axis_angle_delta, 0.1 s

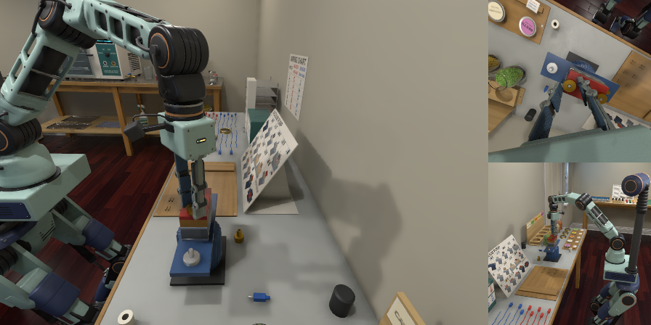R 552 -225 220, 0 -1 -100, -64 77 -1, 37. Base. Camera 631 -600 514, 6 88 -47, 100 -5 3

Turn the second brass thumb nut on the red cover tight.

position: 0.0 0.0 0.0; rotation: -0.01 0.01 1.00 27.9
base: 0.0 0.0 0.0
